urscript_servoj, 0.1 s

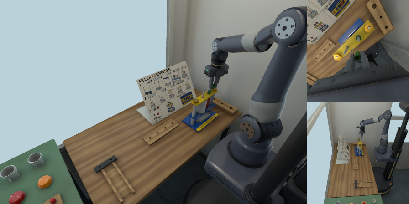R joints 23 10 102 -1 68 1, 367 -133 270, 0 -1 -100, -41 -91 1, 19. Torso joints 527. Base. Camera -39 610 778, 62 -49 -62, -64 -77 -3
servoj([0.4030, 0.1701, 1.7795, -0.0101, 1.1886, 0.0225])
rq_move(211)
set_torso([0.527])
set_base([0.000, 0.000, 0.0000])

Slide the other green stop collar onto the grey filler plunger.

servoj([0.3153, 0.1881, 1.7302, -0.0034, 1.2206, 0.1073])
rq_move(221)
set_base([0.000, 0.000, 0.0001])
